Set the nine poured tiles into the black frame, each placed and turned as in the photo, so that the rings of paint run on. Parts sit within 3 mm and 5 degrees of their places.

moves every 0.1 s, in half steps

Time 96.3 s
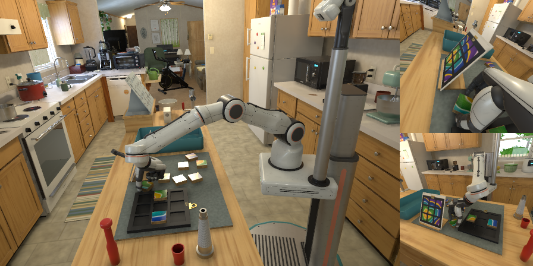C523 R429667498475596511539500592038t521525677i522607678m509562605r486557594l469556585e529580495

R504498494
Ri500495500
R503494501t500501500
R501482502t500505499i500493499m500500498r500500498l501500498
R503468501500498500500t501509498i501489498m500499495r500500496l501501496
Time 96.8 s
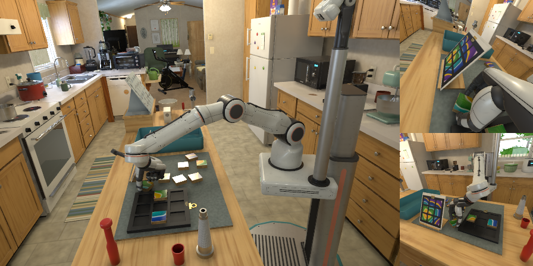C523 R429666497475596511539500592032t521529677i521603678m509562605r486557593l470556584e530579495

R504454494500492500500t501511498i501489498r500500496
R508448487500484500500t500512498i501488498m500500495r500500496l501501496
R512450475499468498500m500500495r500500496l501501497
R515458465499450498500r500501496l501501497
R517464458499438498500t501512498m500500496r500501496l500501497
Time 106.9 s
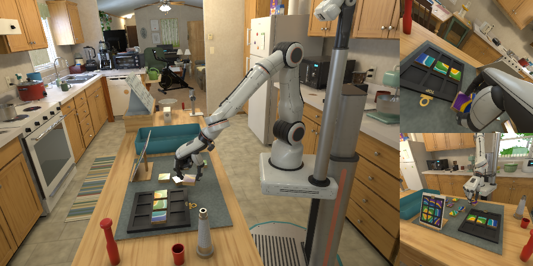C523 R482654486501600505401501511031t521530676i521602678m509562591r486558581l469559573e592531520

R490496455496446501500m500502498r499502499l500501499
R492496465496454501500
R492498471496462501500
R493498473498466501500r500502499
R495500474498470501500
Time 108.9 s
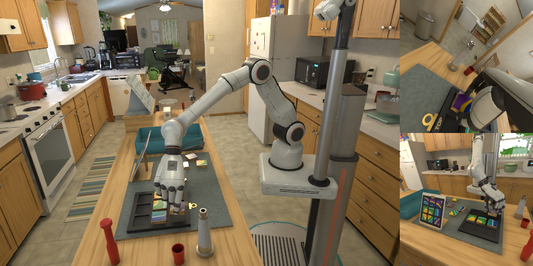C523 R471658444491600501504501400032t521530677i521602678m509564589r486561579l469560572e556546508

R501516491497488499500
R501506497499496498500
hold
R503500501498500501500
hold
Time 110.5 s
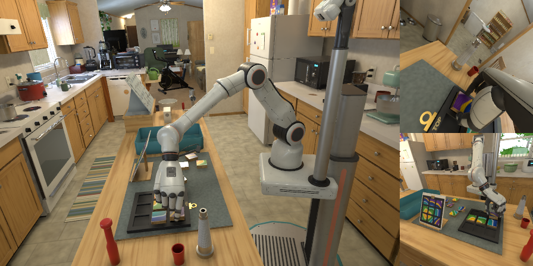C523 R470663442491600501510502401032t521530677i521602678m509564589r486561579l469560572e553549506

R503506501500502500500
R505506502
R510504503
hold
R503500501
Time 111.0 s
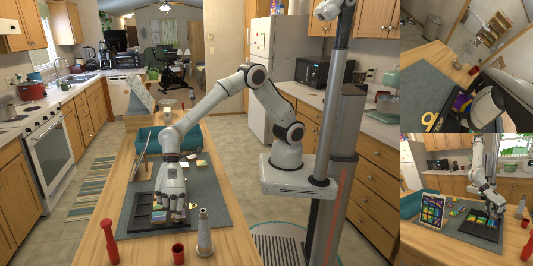C523 R471664442491600501509502400032t520530677i521602678m509564589r486561579l469560572e553549506

hold
R503500501
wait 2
Rt501506499i501495499
R503496501t500501500i500500501
Rt500499500i500501500
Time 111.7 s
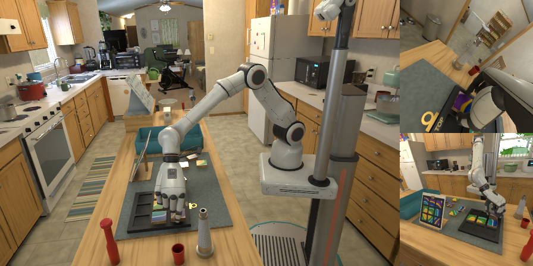C523 R471664442491600501509502400033t521530677i521603678m509564589r486561579l469560572e552549506

R501494502t500498500i500501500
R501486502t500498500i500502499
R501476504500502500500t500497500i500502500
R503472514500506500500t500497500i500502500m500499503r500499502l500499502
R502474529499514498500m500499508r500500505
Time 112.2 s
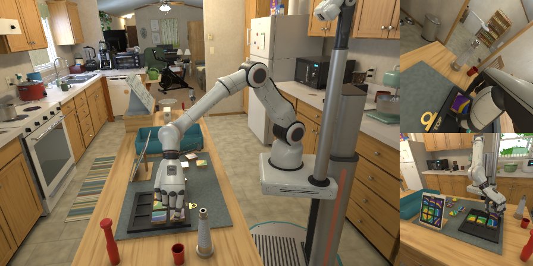C523 R471660443491600502507502400038t520526677i521606678m509564589r486561580l469559572e554547507

R498478554499526498500t501499500i500501500m500499508r500497508l501497507
R496480578499540498500m500500509r500498504l502496506
R495484601499552496500m500499508r500496506l501498507
R493488613499556496500m499499507r500498507l501499506
R493494619499558496500r500499506l500501504
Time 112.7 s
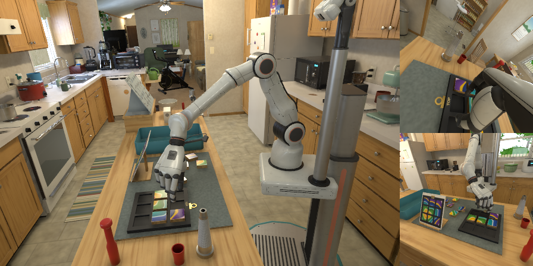C523 R470656465495600502468500405038t521525677i521607678m509562603r486557590l470555582e565540517

R494498621499562496500m500500502l501500502
R494502621499562498500
R492506622501560497500r500500501
R495510612501554497500
R495512601500550500500
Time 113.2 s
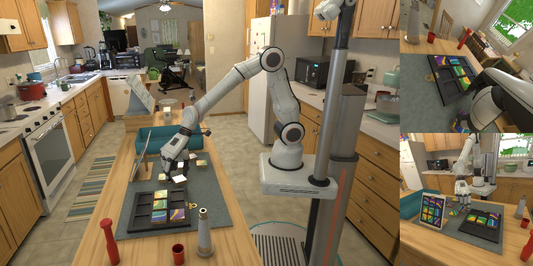C523 R468657498500600500422500437038t521525677i521607678m509562605r486557594l470555584e575535525

R496510573500538500500
R498508549502524499500
R499506526504512501500
R501502510504504501500
hold
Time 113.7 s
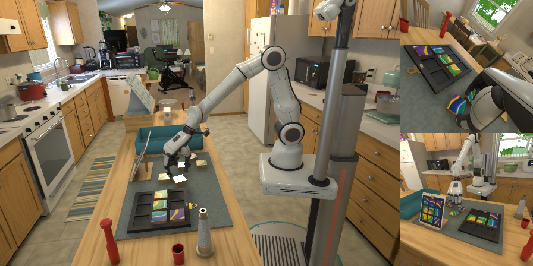C523 R467660510500600500411500455038t521525677i521607678m509562605r486557594l470555584e577534526

hold
hold
hold
hold
R500498500
hold
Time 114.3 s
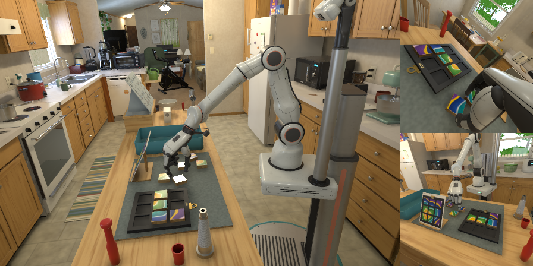C523 R467659510500600500411500455038t521525677i521607678m509562605r486557594l470555584e577534526

hold
hold
R505514496
R506526492
R506530492
R503526497
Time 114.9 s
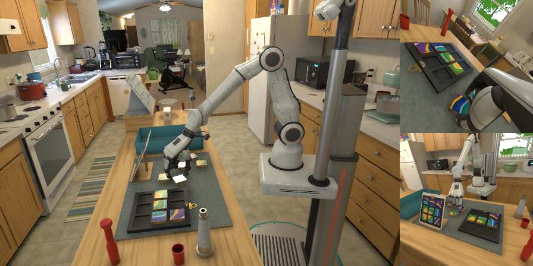C523 R467664508500600500411500455038t521525677i521607678m509562605r486557594l470555584e575535526

R503518501
R503510501
hold
hold
hold
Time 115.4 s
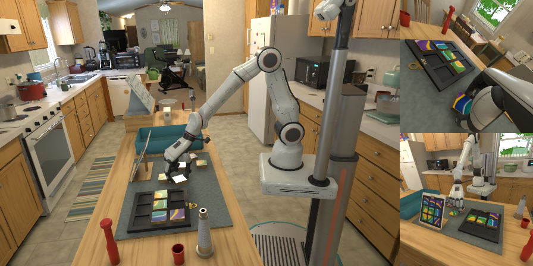C523 R467667508500600500411500455038t521525677i521607678m509562605r486557594l470555584e573536526

R505498502t500506500i500495500
hold
Rt500506500
R503496501t500501500i500499500
R503482501t500505499i501494499m500500498r500501498l500500499
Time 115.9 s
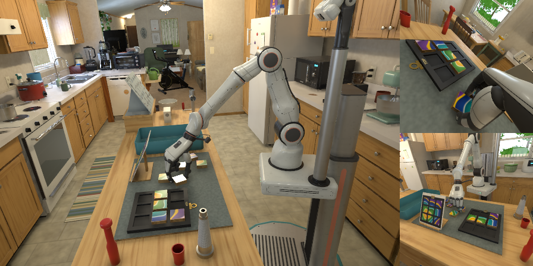C523 R468667508500600500411500455032t521530677i521605678m509562605r486557594l470555584e573536526

R502468499t501509498i502490498m500499495r500500496l500500496
R500454494500492500500t501511498i501489498r500500496l501500496
R501452485500482500500i501489498m500500495r500500496l501501496
R501460468501466502500m500500495r500500496l501501496
R500472451503448501500r500500496
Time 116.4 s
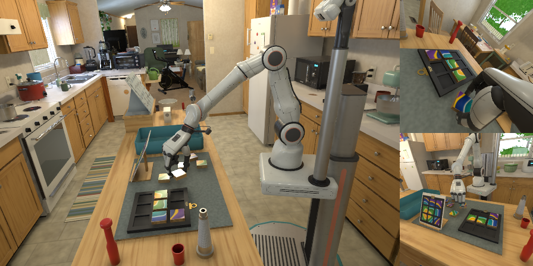C523 R468656503499600502421500438030t521531676i522603677m509561597r486557587l470556578e578534526

R502486438503432503500m500500496r500501496l500501497
R501492432501424504500m500500496r500501496l500501497
R501498430499420504500
R501502430499420503500m500501496r499501497l500501497
R502510438499430503500
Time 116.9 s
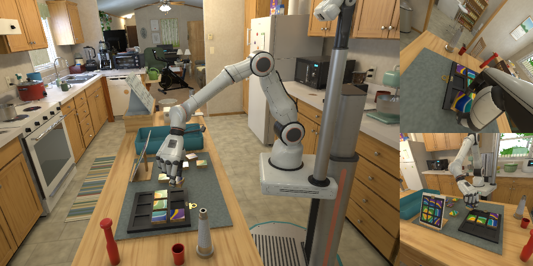C523 R467655485493600502480501402031t521531676i522603677m509562591r486558582l469558574e564539523

R501516449499442503500m500502498r499502498l500501498
R502522463496458501500m500502498r500502498l500501499
R503524478496474501500
R503518490498486501500r500502499
R503508497
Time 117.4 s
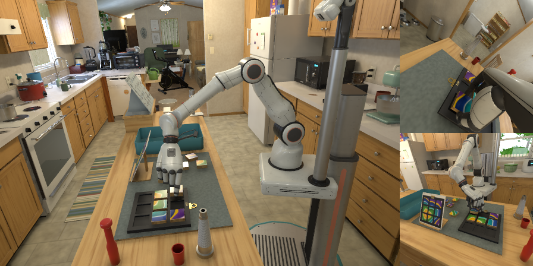C523 R467661477491600500510501400032t521531676i522603677m509564589r486561580l469559572e554545520

R502500499
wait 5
R503498503
hold
hold
hold
R503500503
R503504503502500499500
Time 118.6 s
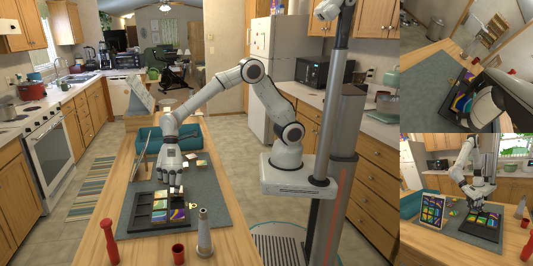C523 R467661477491600499509500400032t521531676i522603677m509564589r486561580l469559572e554546520

R503506503
hold
R503500501
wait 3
R503498501
R500502500
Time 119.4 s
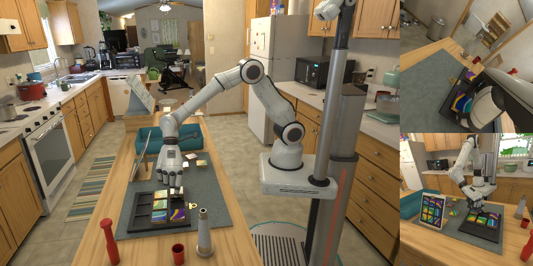C523 R467662477492600500509501400032t521531676i522603677m509564589r486561580l469559572e553546520

R500506500497500499500
R503506501
R507504502500500500500
R509502501
hold
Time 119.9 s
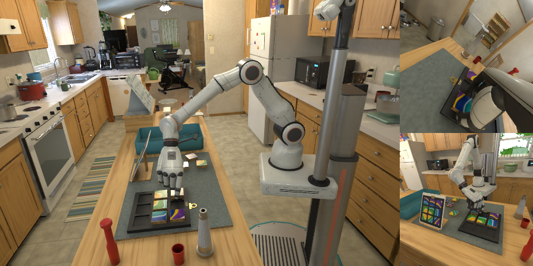C523 R468664477492600500509500400032t521531676i522603677m509564589r486561580l469559572e552547520

R503498501
hold
hold
Rt501508499i500492499
Rt500503500i500497500
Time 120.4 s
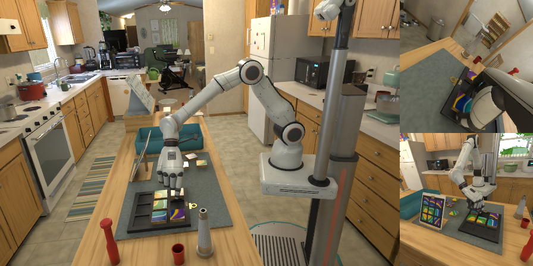C523 R468664477492600500509500400032t521530677i521603678m509564589r486561580l469559572e552547520

R503496501t500499500i500501500
R503494501t500499500
R503484501t500498500i500502500
R503476503t500498500i500502500
R503472514
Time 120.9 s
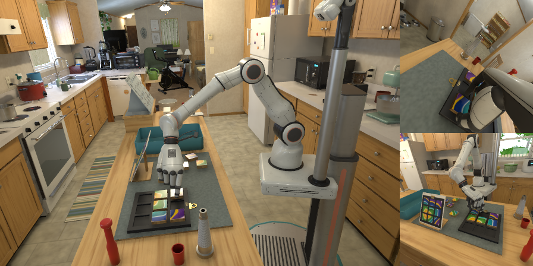C523 R468661477492600500509500400036t521528677i521606678m509564589r486561580l469559572e554546520

R502476529499500498500t500498500m500498507r500500504l500500503
R500478555t500498500i500501500m500499508r500499506l500499505
R500480578501498497500m500499508r500495507l502495506
R501484599501498496500m500500509r500497507l501497507
R503490611m500499508r499501505l500500504
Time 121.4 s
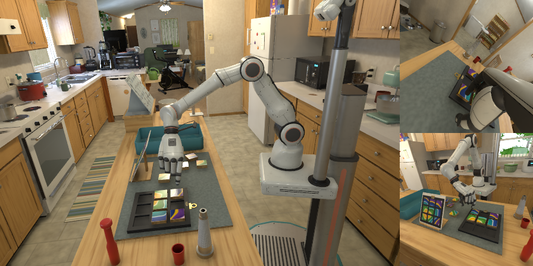C523 R468656496494600499510500401038t521526677i521607678m509562601r486557589l470555581e555545526

R503496618501500496500r500501505l500501504
R502498616502498493500m500500503r500500503
R501504616
R501508616502498495500r500499502l501499501
R502512608502498495500l501499501
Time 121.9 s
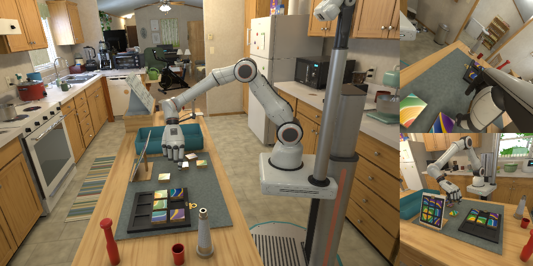C523 R468657528497600499512499401038t521525677i521607678m509562606r486557593l470556584e552548537

R502514595502498495500
R501512570
R501508546503500497500
R502504525
R503502508
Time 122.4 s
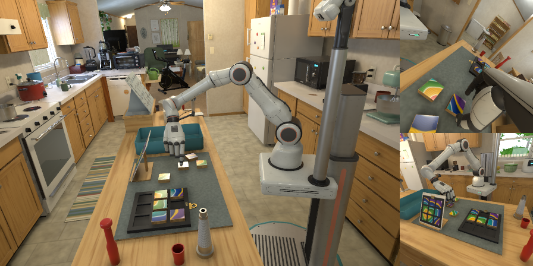C523 R469659541500600500512500401038t521525677i521607678m509562606r486557594l470555584e548552544

hold
hold
hold
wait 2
R499498498
hold
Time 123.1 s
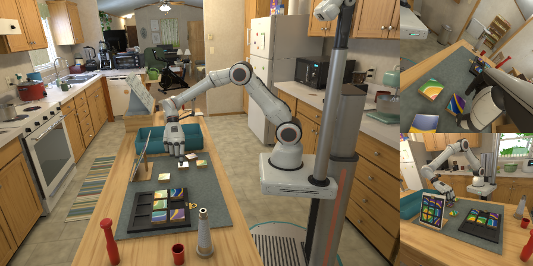C523 R468659541500600500512500401038t521525677i521607678m509562606r486557594l470555584e548552544

hold
hold
R509514501
R513528502
R511530500
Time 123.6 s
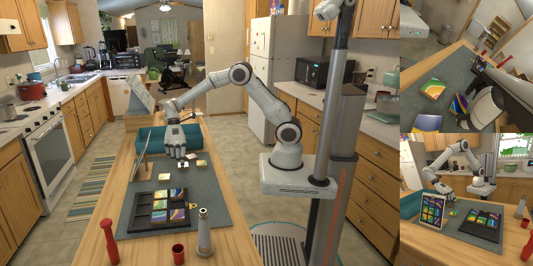C523 R470663542500600500512500401038t521525677i521607678m509562606r486557594l470555584e548552544

R506524500
R504518499
R503510501
R503502501
hold
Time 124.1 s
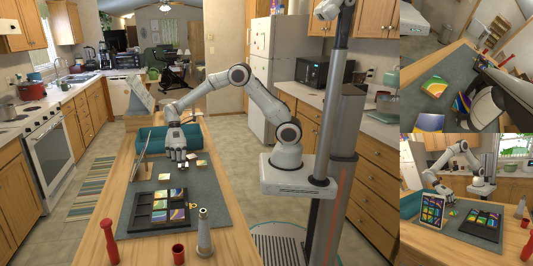C523 R470667541500600500512500401038t521525677i521607678m509562606r486557594l470555584e546554545

R502498499
hold
Rt500504500i500498500
R504500501t500506500i500496500
R505500502t500506500
Rt500504500i500496500
R503494501i500498500r500500499
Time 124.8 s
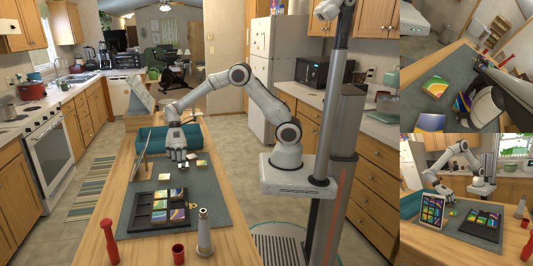C523 R471667542500600500512500401032t521530677i521605678m509562606r486557594l470555584e547553545

R502482499t501506499i501494499m500500497r500500497l500501498
R501468497t501510498i501490498m500499495r500500496l501500496
R498456488t501511498i501489498r500500496l501501496
R493454473t501511498i501489499m500500495r500500496l501501496
R483460445499502503500m500500495r500500496l501501496
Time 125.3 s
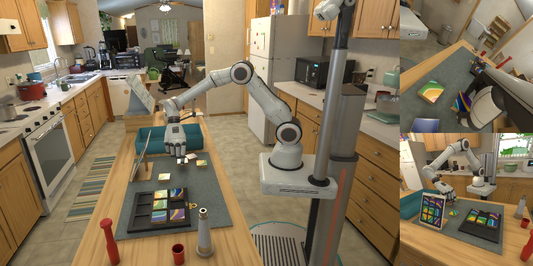C523 R470659539500600500512500401030t521531677i521604678m509561600r486557589l470556580e549551542

R476472419r500501496
R469482401501500502500i501489498m500500496r500501496l500501497
R465486387499500503500m500500496r500501496l500501497
R465492383499500504500
R465494383t500511498m500501496r499501497l500501497
